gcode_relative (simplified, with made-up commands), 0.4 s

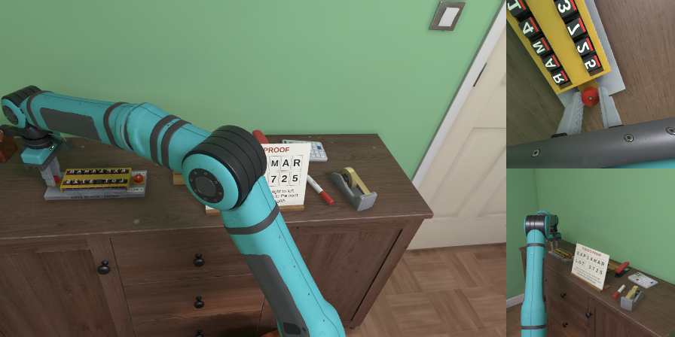R 506 741 37, 0 -1 -100, -100 9 0, 24. Camera -249 284 745, 76 -9 -64, -4 -99 9

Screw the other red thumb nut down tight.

G91 G1 X-0.4 Y0.5 Z0.0 A-0.2 B-0.2 C-1.5 S38.5
